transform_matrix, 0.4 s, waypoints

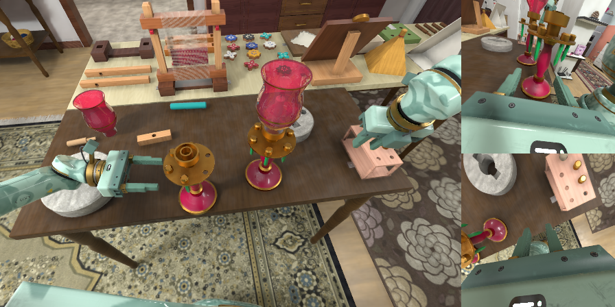R 507 -270 190, 27 4 -96, 0 -100 -4, 30. L 410 235 111, 16 -98 -11, -99 -17 0, 66. Base. Camera 136 9 599, 59 7 -80, 12 -99 0
right matrix: 0.962 0.003 0.274 0.507 -0.008 -0.999 0.040 -0.270 0.274 -0.041 -0.961 0.190; gripper: 0.030
left matrix: 0.018 -0.986 0.165 0.410 -0.109 -0.166 -0.980 0.235 0.994 0.000 -0.110 0.111; gripper: 0.066
base: 0.000 0.000 0.000

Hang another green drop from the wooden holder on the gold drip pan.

right matrix: 0.942 -0.042 0.332 0.599 -0.039 -0.999 -0.015 -0.396 0.332 0.001 -0.943 0.130
left matrix: 0.018 -0.986 0.165 0.410 -0.108 -0.166 -0.980 0.235 0.994 0.000 -0.110 0.110
